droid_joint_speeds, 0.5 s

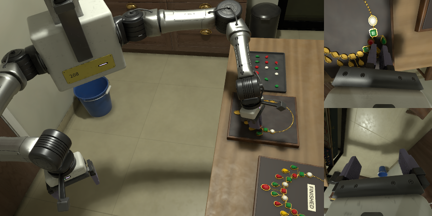R joints 96 28 -81 79 -87 103 -128, 603 -151 1054, 0 0 -100, 0 -100 0, 94. L joints 94 68 -109 94 77 -67 62, 543 491 861, 22 14 -97, 54 -84 0, 11. Torso joints 254. Camera 1068 -1 1742, -65 18 -74, 40 91 -13

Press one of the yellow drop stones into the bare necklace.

[0.00, 0.00, 0.00, 0.00, 0.00, 0.00, 0.00, 0.00, -0.04, -0.03, 0.00, -0.02, -0.02, 0.01, 0.11, 1.00, 0.000]
